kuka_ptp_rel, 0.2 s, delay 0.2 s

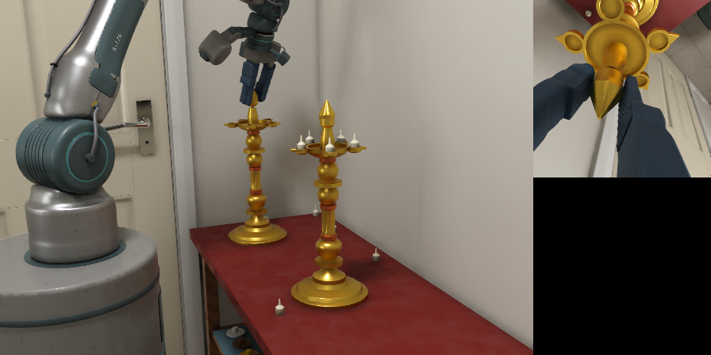R joints -30 26 83 21 70 -92, 503 366 365, -13 31 -94, -91 -41 -1, 29. Torso joints 127. Base. Camera -44 -1101 520, 36 90 -22, 92 -38 -3

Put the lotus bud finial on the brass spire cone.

PTP_REL {A1 -1.47, A2 -2.19, A3 3.41, A4 -2.18, A5 -6.45, A6 16.44}
GRIP(19.7)
